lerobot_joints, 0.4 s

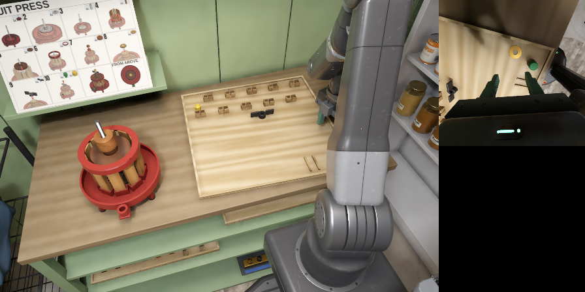R joints 18 37 103 1 40 -124, 431 -189 107, 0 1 -100, -97 -25 0, 57. Torso joints 544. Base. Camera -163 300 833, 64 -14 -75, -27 -96 -5
{"j1.pos": 18.3, "j2.pos": 36.8, "j3.pos": 102.9, "j4.pos": 1.1, "j5.pos": 40.3, "j6.pos": -123.8, "grip.pos": 51, "t1.pos": 544.4, "forward.pos": 0.0, "left.pos": 0.0, "turn_left.pos": 0.0}

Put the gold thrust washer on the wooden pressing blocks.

{"j1.pos": 23.5, "j2.pos": 45.3, "j3.pos": 100.9, "j4.pos": 0.5, "j5.pos": 33.7, "j6.pos": -128.2, "grip.pos": 51, "t1.pos": 544.5, "forward.pos": 0.0, "left.pos": 0.0, "turn_left.pos": 0.0}
